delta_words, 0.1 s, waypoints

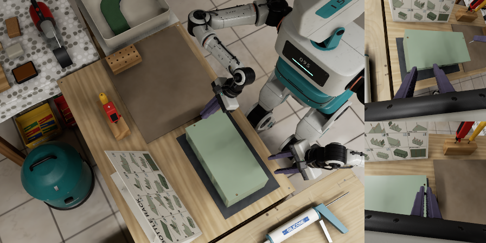R 21 1419 631, -53 83 -18, -32 0 95, 6. L 272 1384 412, -55 82 14, -40 -41 82, 44. Base. Camera 1628, -4 92 39, 100 5 0

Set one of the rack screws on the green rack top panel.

R left 22 down 8 near 8 close 6 L right 0 tipaway 0 close 1 B500500500
